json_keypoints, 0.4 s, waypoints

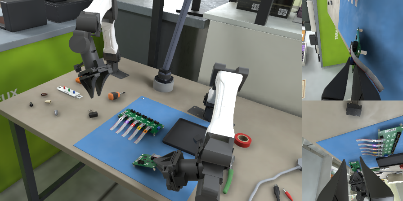R 419 -18 120, 8 53 -84, -100 5 -7, 29. L 467 322 49, 31 -85 -42, -5 42 -91, 11. Camera 958 631 622, -69 -50 -52, -63 77 9
{"right": {"points": [409.1, -81.9, 221.1, 443.6, -19.0, 121.9, 394.9, -16.5, 118.5]}, "left": {"points": [429.1, 424.4, 98.7, 465.8, 328.3, 34.9, 467.3, 315.4, 62.6]}}

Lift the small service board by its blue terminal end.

{"right": {"points": [409.9, -77.7, 218.6, 443.9, -14.2, 119.6, 395.1, -12.1, 116.3]}, "left": {"points": [428.3, 276.2, 122.5, 453.4, 174.4, 63.1, 453.5, 165.7, 81.7]}}
